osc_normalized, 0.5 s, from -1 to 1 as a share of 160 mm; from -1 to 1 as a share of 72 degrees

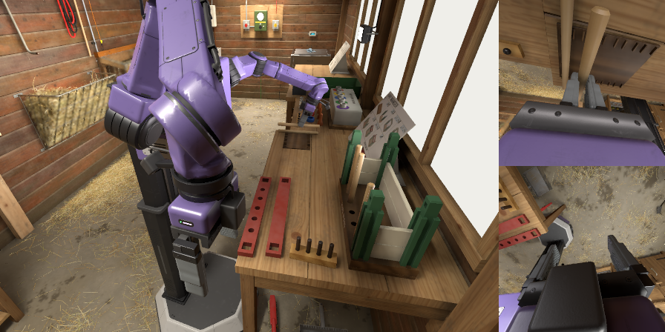R 366 -459 328, 0 0 -100, 0 -100 0, 94. L 314 648 83, -33 -5 -94, 15 -99 0, 17. Base. Camera 505 -679 638, -30 80 -53, 94 34 -2

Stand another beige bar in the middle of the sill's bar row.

[0.000, 0.000, 0.000, 0.000, 0.000, 0.000, -1.00, 0.065, -0.160, 0.120, 0.007, -0.001, 0.014, 1.00, 0.000, 0.000, 0.000]
